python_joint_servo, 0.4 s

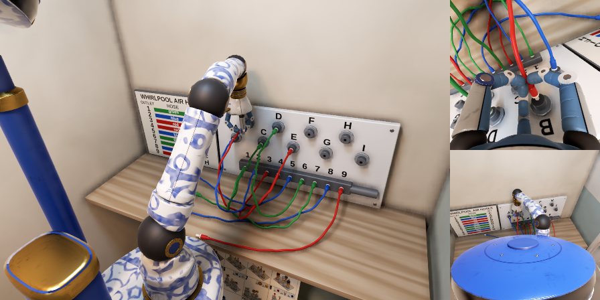R joints 17 32 38 73 -21 78 -19, 590 59 1150, 8 0 -100, 78 62 6, 3, tips 0 -8 132, 12 5 133, -7 1 132. Torso joints 581. Base. Camera -284 -413 1655, 73 46 -50, 49 -87 -7
arm.servo_j([0.301, 0.555, 0.668, 1.267, -0.362, 1.354, -0.325])
arm.gripper.move(0.003)
arm.move_thumb(0.000, -0.008, 0.132)
arm.move_index(0.012, 0.005, 0.133)
arm.move_middle(-0.007, 0.001, 0.132)
torso.move(0.581)
base.move(0.000, 0.000, 0.000)

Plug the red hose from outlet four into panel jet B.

arm.servo_j([0.280, 0.591, 0.659, 1.209, -0.376, 1.378, -0.330])
arm.gripper.move(0.000)
arm.move_thumb(0.000, 0.001, 0.125)
arm.move_index(-0.005, -0.003, 0.121)
arm.move_middle(0.007, -0.004, 0.121)
